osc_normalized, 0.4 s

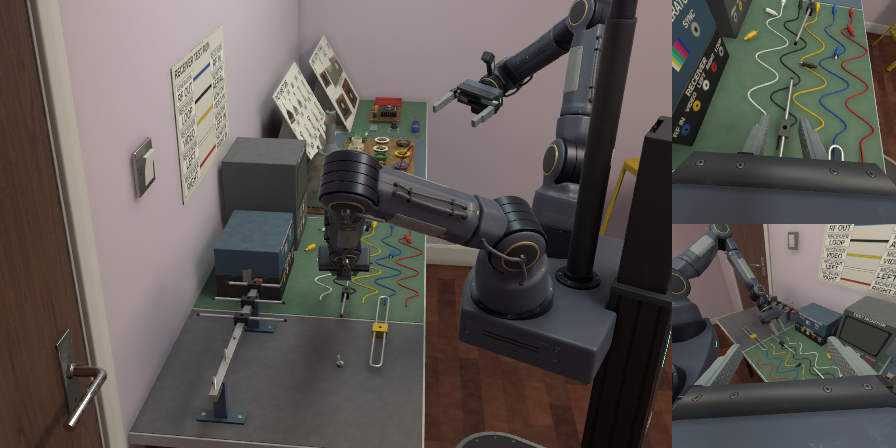R 385 -281 358, 24 93 -28, 97 -23 7, 110. L 464 115 79, 35 -61 -71, -86 -51 0, 38. Base. Camera -322 1420 958, 47 -76 -45, -85 -53 1

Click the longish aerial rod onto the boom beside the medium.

[0.000, 0.000, 0.000, 0.000, 0.000, 0.000, -1.00, -0.005, -0.018, -0.069, 0.001, 0.009, -0.050, 0.32, 0.000, 0.000, 0.000]
